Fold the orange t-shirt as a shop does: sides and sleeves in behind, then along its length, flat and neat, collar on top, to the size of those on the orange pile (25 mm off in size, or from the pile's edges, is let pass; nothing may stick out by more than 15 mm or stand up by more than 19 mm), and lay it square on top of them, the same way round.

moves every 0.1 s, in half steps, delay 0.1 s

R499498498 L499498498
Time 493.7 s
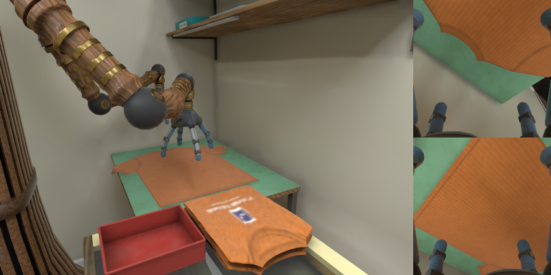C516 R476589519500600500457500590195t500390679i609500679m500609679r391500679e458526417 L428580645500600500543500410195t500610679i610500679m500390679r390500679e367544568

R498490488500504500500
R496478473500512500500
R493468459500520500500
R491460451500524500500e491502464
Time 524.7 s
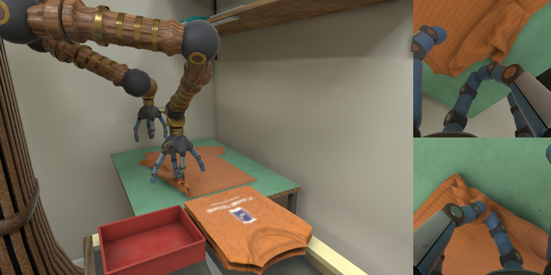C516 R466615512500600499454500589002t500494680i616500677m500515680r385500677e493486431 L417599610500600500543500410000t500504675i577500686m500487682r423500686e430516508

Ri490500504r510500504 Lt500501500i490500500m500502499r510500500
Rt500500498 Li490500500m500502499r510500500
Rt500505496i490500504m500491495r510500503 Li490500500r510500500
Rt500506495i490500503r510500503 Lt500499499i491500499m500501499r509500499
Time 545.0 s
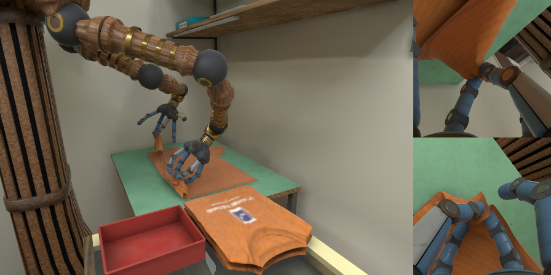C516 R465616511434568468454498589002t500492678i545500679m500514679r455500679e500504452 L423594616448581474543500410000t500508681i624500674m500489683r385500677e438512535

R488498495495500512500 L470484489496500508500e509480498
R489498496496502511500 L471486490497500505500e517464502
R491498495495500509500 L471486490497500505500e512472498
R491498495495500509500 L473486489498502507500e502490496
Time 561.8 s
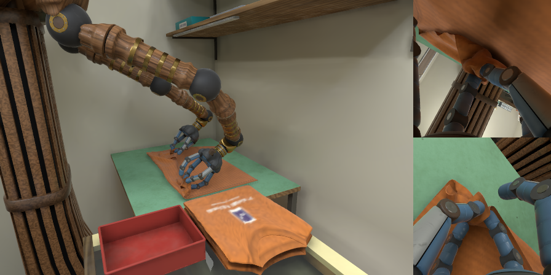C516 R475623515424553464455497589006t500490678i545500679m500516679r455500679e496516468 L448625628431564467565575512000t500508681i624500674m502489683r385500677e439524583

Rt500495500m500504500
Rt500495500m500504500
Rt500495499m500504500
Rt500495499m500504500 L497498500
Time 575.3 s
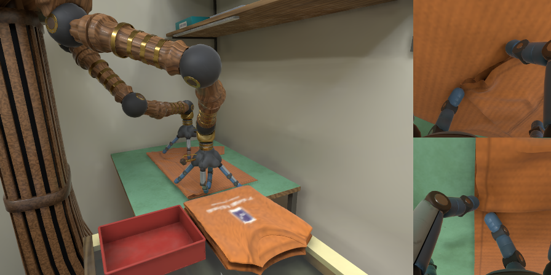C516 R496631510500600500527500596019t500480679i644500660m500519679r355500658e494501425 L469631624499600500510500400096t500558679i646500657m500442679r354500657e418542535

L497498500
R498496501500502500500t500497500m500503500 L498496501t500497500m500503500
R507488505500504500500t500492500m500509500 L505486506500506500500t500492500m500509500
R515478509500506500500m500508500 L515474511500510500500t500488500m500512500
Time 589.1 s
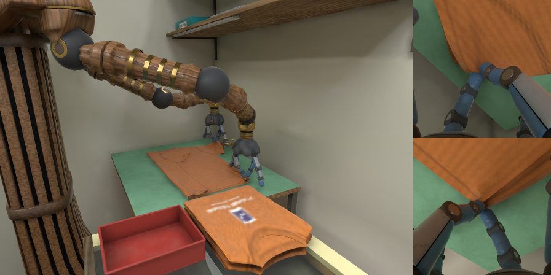C516 R542627535500600500589500546000t500491680i626500673m500510680r385500677e501515448 L510621660500600500419500442000t500509681i615500677m500490680r377500675e440541582

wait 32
R492494499500500497500 L489486496502500499500
R486488496501500494500 L481474492
R484484493502500493500 L475468489502500496500
R484484493504500492500e500488484 L474468488502500496500
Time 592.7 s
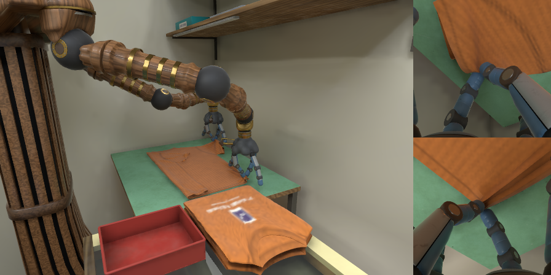C516 R540625534503600501589497546000t500491680i626500673m500510680r385500677e501514444 L507617658502600501419502442000t500509681i615500677m500490680r377500675e439542576

R485486494504500492500 L471468487502500496500
R485486494505500493500 L470466489502500496500
R483490496504500492500 L467466488502500496500e497504468
R483492496504500492500 L465464485502500496500e497502468
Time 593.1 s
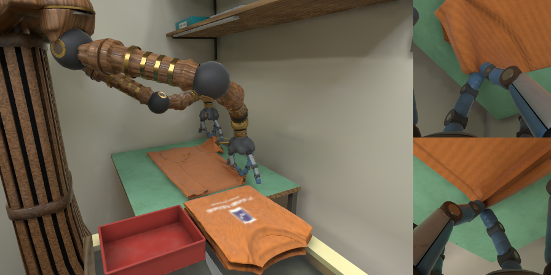C516 R537623533509599504589490545000t500491680i626500673m500510680r385500677e500511439 L501610656506600503419506442000t500509681i615500677m500490680r377500675e437545567

R484492493505500491500 L463466484502500496500e493508467
R484492493505498491500 L460468483503500495500e488512466
R483494496504498489500 L459470482504500492500e482518463
R486494496504500489500 L459472482505500488500e480520460
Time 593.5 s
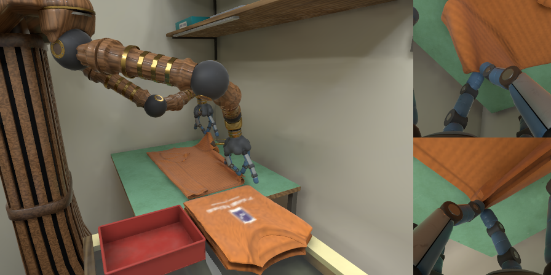C516 R535622532516598508587482546000t500491680i626500673m500510680r385500677e499510434 L493603652512599506419513443000t500509681i615500677m500491680r377500675e434548558

R486496496505500491500 L456474482505500488500e477522459
R488494495505500491500 L456474482505500488500e477520462
R488496495505500491500 L459478482505500488500
R487496497505500491500 L459480482505500491500
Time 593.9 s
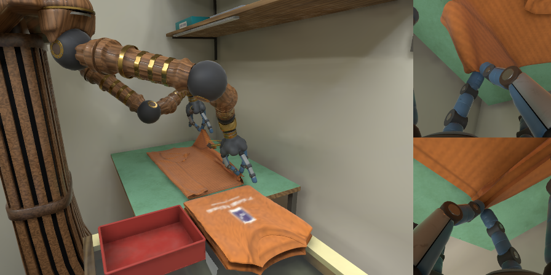C516 R533621531524597511586474545000t500491680i626500673m500510680r385500677e497511429 L485597648522597511421524444000t500509681i615500677m500491680r377500675e428554548

R490498498504500492500 L460482483504500492500
R492498499504500492500e497504497 L463484484504500489500
R492498499504500492500 L465488485504500492500
R492496499502500493500 L470490489502500493500
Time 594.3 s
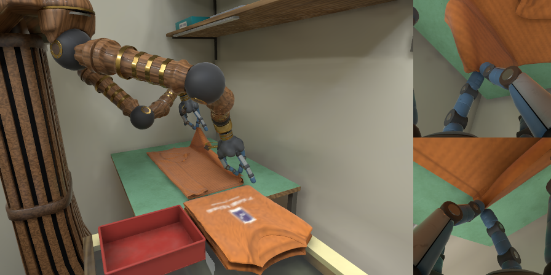C516 R532621530529594514584467544000t500491680i626500673m500510680r385500677e496512426 L477594644529595514423532445000t500509681i615500677m500491680r377500675e422558541

L482492494502500496500
L492498499
hold
L498500501
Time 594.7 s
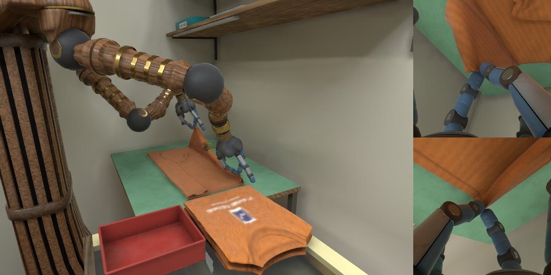C516 R531621530531594514583466544000t500491680i626500673m500510680r385500677e496512426 L475593643531594515424534445000t500509681i615500677m500491680r377500675e420559540

hold
hold
hold
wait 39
L494500499
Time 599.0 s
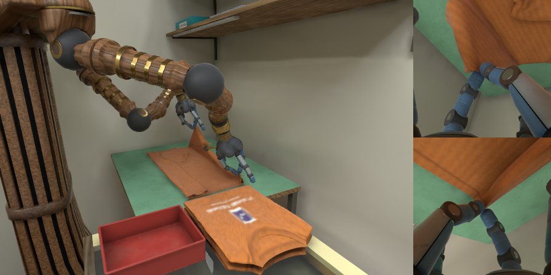C516 R531621530531594514583466544000t500491680i626500673m500510680r385500677e496512426 L476593643531594515424534445000t500509681i615500677m500491680r377500675e420559540

R494500499502500496500 L486506496500500497500
R492500496504500492500 L478512492502500493500e482510484
R489500496505500488500 L471516487504500492500
R489500496507500486500 L469518484504500492500
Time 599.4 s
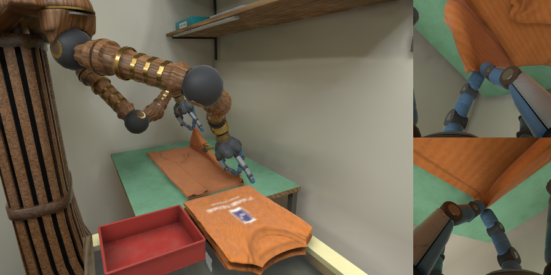C516 R531621530536592517581461543000t500491680i626500673m500510680r385500677e494514423 L472595641534593516425537445000t500509681i615500677m500491680r377500675e416562536

R488504495507500486500 L467522485504500492500
R486504496506500485500 L467524485504500492500
R486504496506500485500e484524484 L465526485504500492500
R486504496506500485500e483526483 L463528484504500492500
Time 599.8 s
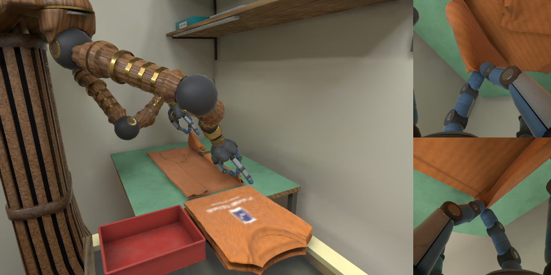C516 R529622528545587521577451541000t500492680i626500673m500510680r385500677e490520418 L465600638540590519428544447000t500509681i615500677m500491680r377500675e405568530

R486504496507500484500e478532479 L462530482504500489500
R485506494507500484500e474536478 L462530482504500489500
R485506494507500484500e472538479 L462528482505500491500
R485506494507500484500e471538480 L460530483504500492500
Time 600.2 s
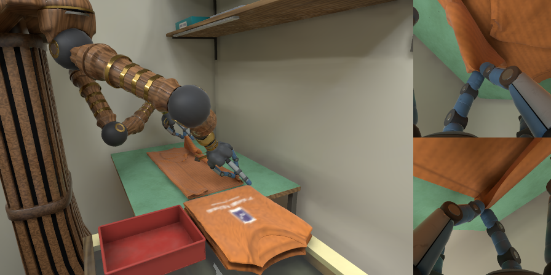C516 R526623527554580525570440538000t500492680i626500673m500510680r385500677e485527414 L458607634547585523431551448000t500509681i615500677m500491680r377500675e393572522

R485506494509500482500e471536480 L463532484504500492500
R485508494507500484500e469538481 L465532485504500492500
R486508496509500485500e468540483 L467530485504500492500
R488508495507502486500 L469528487504500492500
